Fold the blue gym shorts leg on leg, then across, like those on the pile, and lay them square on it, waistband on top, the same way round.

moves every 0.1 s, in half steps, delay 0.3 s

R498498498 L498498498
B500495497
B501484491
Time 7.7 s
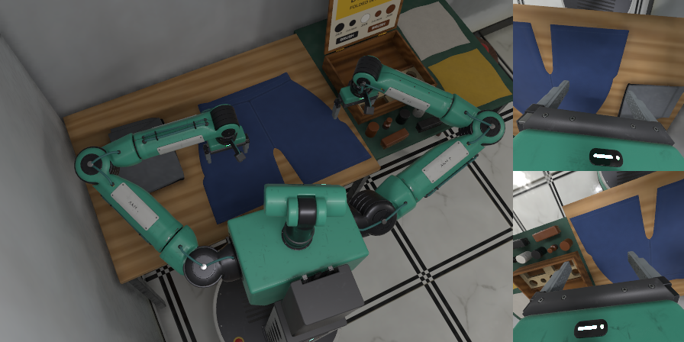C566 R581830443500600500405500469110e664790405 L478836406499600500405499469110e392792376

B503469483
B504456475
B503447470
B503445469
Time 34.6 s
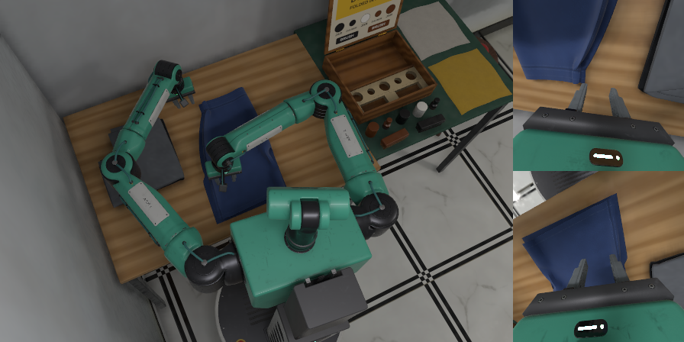C566 R478869400504600499402503480044e558810443 L438871476514599506404516475043e402817384

R519496577498528504500 L514498505500530504500e523494519
R517496577498528504500 L516498505502530504500e521496517
R515496577498528504500 L514498505502532504500
R515496577498530504503 L514496507502532504503
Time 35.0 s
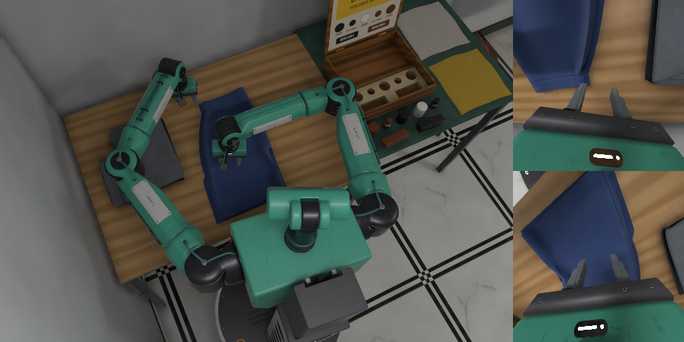C566 R481868416501600496400501501047e569811446 L440871478513599504401513497046e405817386

R513498577498530502500 L516496507502532504500
R513498575498530502500 L516498507502532504500
R511498575496530504500 L514498507502532502500
R509498576496528504500 L514498507502530502500
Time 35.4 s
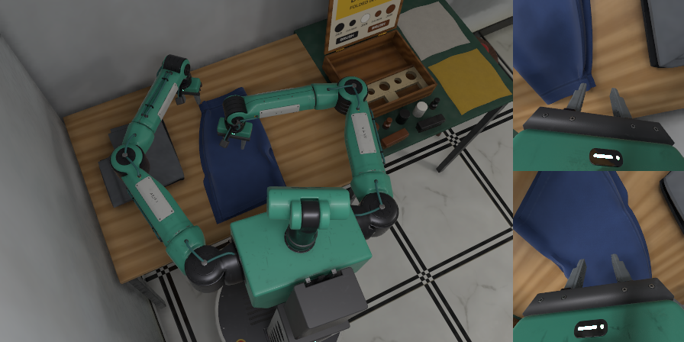C566 R485867433497600494403498523050e579812447 L443871480511599502403511521049e408816389

R507500574496528502500 L514500507502528502500
R506502572498528500503 L516500507502526500503
R506504570498526500500 L516502507502526498500
R506504568496526500500 L516502507504526498500
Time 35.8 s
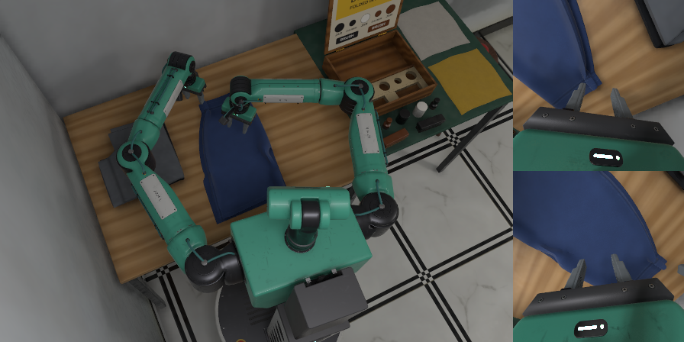C566 R487867451493599492410497544050e583813447 L446871482510599501411509544049e412816392

R504506566496526500500 L516504507504524498500
R504508564496524500500 L516506507504524498500e521498513
R504510562496522500500 L516506507502524500500e525498512
R502512560496524500500 L514506507502524500500
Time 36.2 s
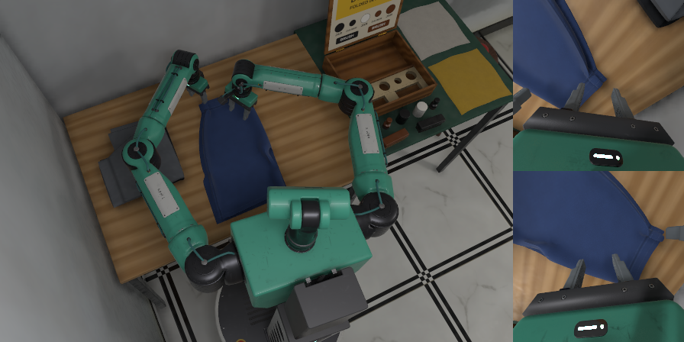C566 R488868466492599491421499562053e582814447 L450872484511599500421509561052e416817394

R501512556498524500500 L516506505502522498500
R501512554498522498500 L514506505504520498500
R499512550498520498500 L514506505504520500500
R499512548498520500500 L514506505502520500500
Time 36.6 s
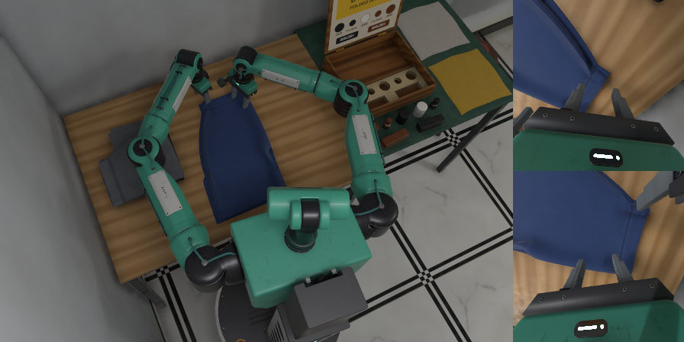C566 R488871481490599488434502575053e578816447 L453874486512599499434508575052e420817396

R501510546498518500500 L514506505502520498500
R499510542498518500500 L512508505502518498500
R496510538498518500500 L510508503502516500500
R498510534498516500500 L510504503502514500500
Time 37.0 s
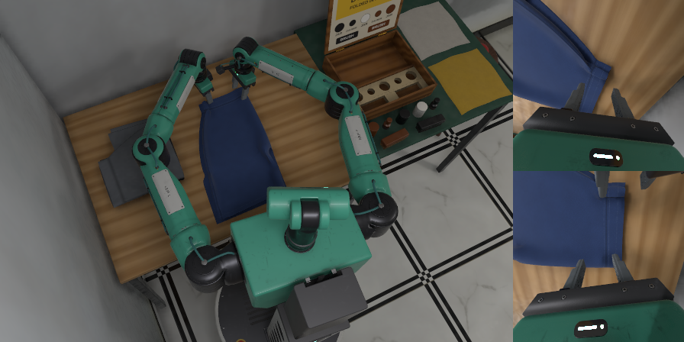C566 R488874492489599487447505584053e571818446 L456875488513599499447508584052e423819398

R499506518 L506500502502508500500
R500500504
hold
L502498496500500500500
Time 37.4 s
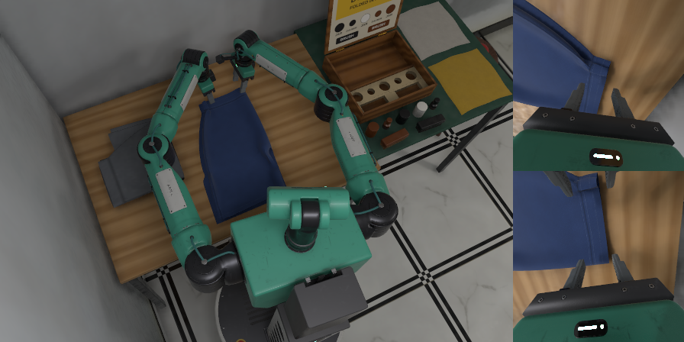C566 R488877502487598486458507590053e562819444 L458877489514599499458507590052e426820399

hold
hold
R500498496 L500498498
R500498494 L498498496
hold
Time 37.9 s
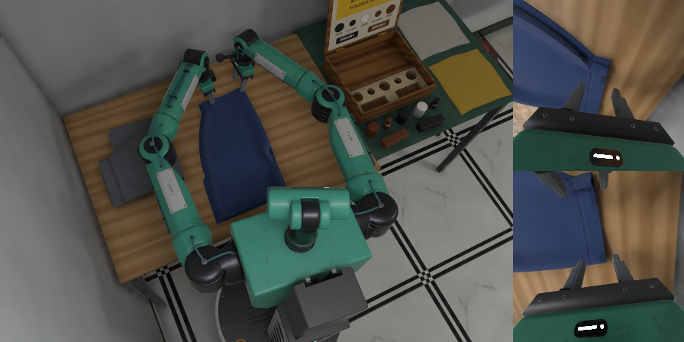C566 R487877503487598487459507591053e561819444 L459877489514599499459507591052e426820400

hold
hold
L511508491500500502500
L521518483500500506500
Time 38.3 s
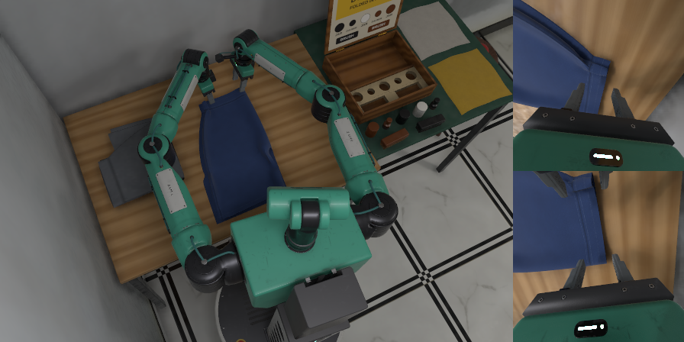C566 R487877502487598487459507591053e561819444 L458878489514599499459507591052e426820399

L523522481500502508500
L519522481502500508500
L517522481502500506500
L511522483500500506500
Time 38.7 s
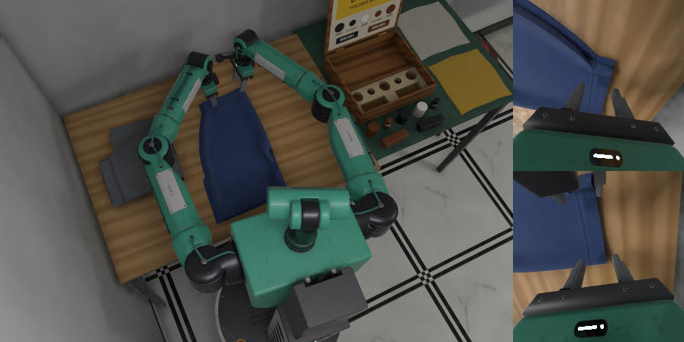C566 R487877502487598487459507591053e561819444 L461880487511599499459506591052e425821399

L507522488500500508500
L503520490500500508500e510502505
L497518490500500506500
L493516488500500506500
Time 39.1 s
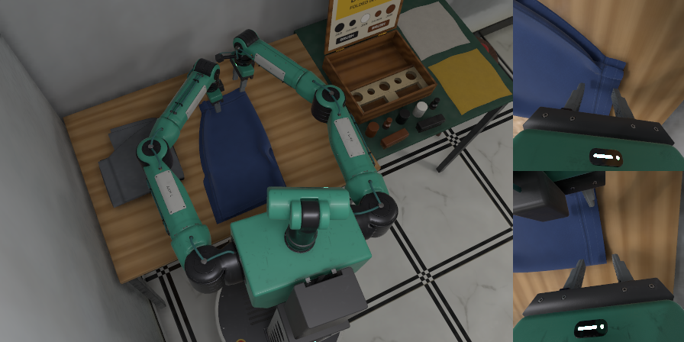C566 R487877502487598487459507591053e561819444 L464886484506600500459503591052e424823398

L487512489
L483502489500500504500
L479498487
L475498486
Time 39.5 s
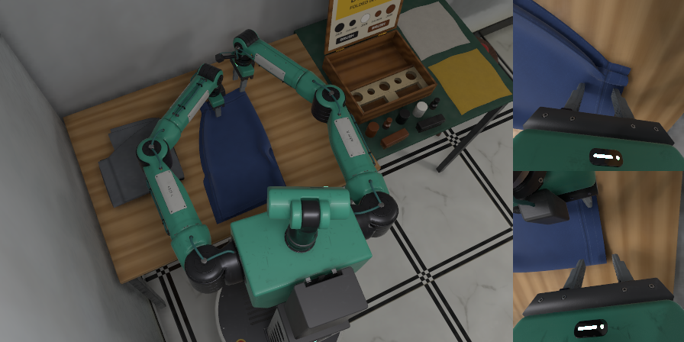C566 R487877502487598487459507591053e561819444 L463890482501600500459501591052e424824398

L471498484
L469498484
L471498486
L473498488
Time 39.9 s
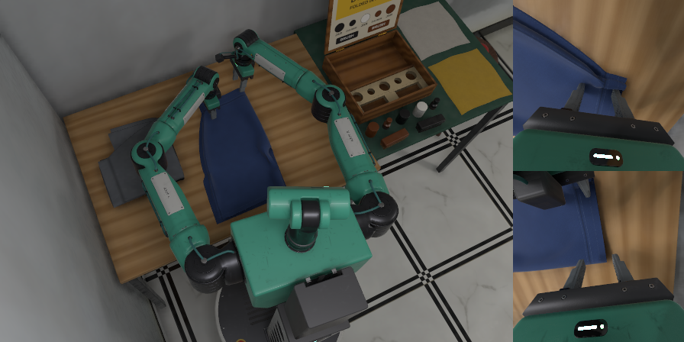C566 R487877502487598487459507591053e561819444 L458890480500600500459500591052e420824396

L477498489
L483496491500500498500
L488486497500500496500
L490476505500500494500
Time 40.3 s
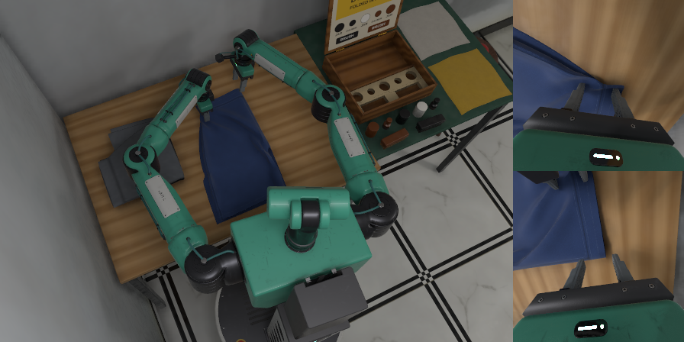C566 R487877502487598487459507591053e561819444 L452890477500600500459500591052e414824393

L493472508500500492500e506490506
L499476512500500492500e510492505
L505478516500500492500e519498511
L509482519499500490500e525498516
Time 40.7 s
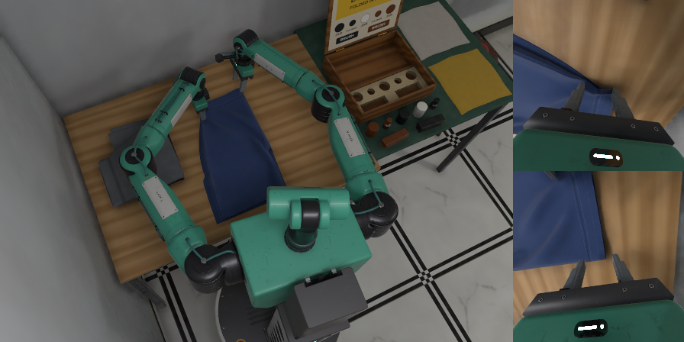C566 R487877502487598487459507591053e561819444 L449888477503600500459501591052e412823391

R502496498 L515484523499500490500e533498522
L515486523499500490500e535502522
L511492513e527506516
R502498496 L504496504
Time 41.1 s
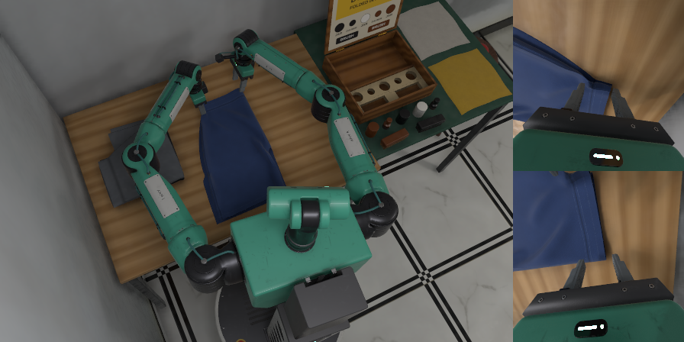C566 R487877502487598487459507591053e561819444 L450883482511599499459505591052e414822393

hold
hold
R500504494 L504500500
R497510490 L506504500
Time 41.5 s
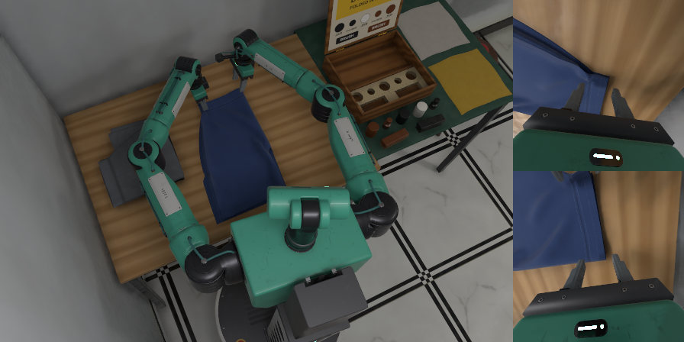C566 R487877502487598487459507591053e561819444 L452882485514599499459507591052e418822395

R497516488 L510508501
R497520488 L510510501
R495522488 L512512501
R495524488 L512514501
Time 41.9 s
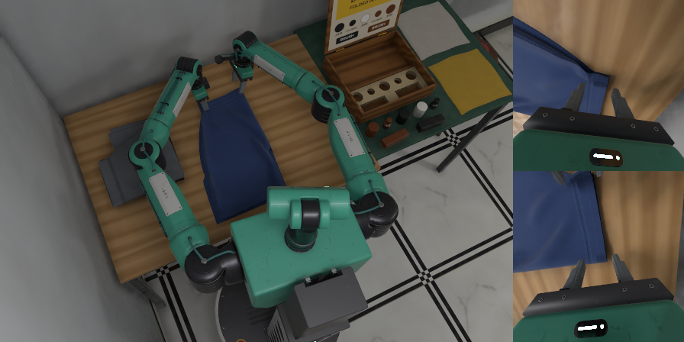C566 R487879501487598487459507591053e561819444 L453883485514599499459507591052e419822396

R497524490 L510514499
R500524492 L506516500
R502522494 L504516500
R502520496 L504516498
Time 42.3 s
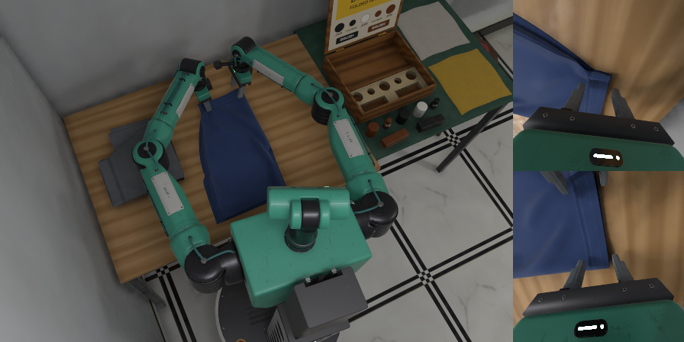C566 R485884499487598487459507591053e561822444 L455886486514599499459507591052e421824397

R502518498 L502514498
R502514498 L500512498
R502510498 L500510498
R502508498 L502508498
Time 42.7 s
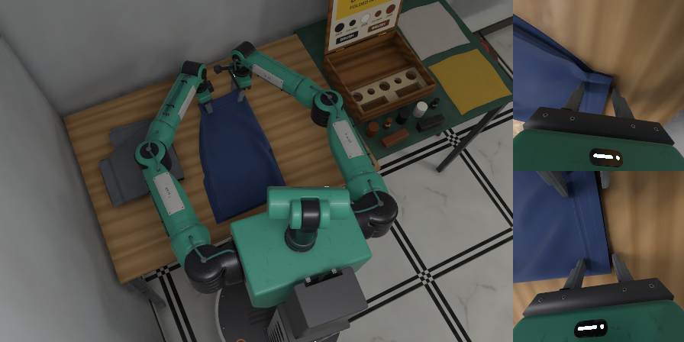C566 R485890499487598487459507591053e561825443 L456890486514599499459507591052e422826397

hold
hold
R504502496500500500495 L502504496500500500495
R504502494500500500490 L504504494500500500490
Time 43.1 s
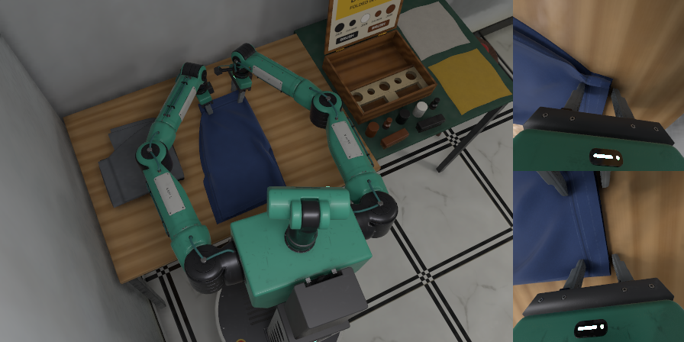C566 R485892499487598487459507591053e560826443 L456892486514599499459507591052e423827397

R504504494 L503504492
R504504494502500500493 L502506494500500500493
R503504492 L502506492
R504504494500500502496 L502506492500500500495
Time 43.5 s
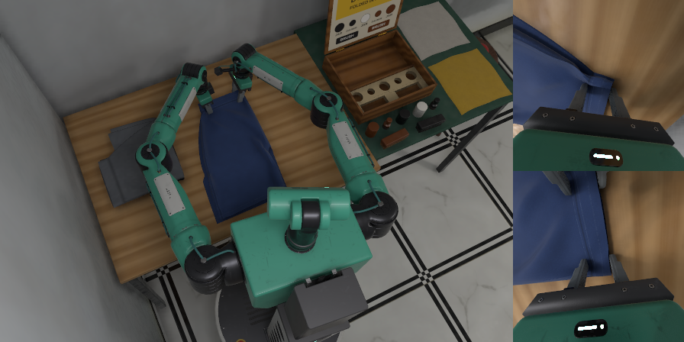C566 R486892498487598486459507591043e561826443 L456892486514599499459507591042e423827397

R504504494 L503506492
R504506494500502500494 L502506494500500500495
R503504492 L502506492
R504506494500500500495 L502506492500500500494
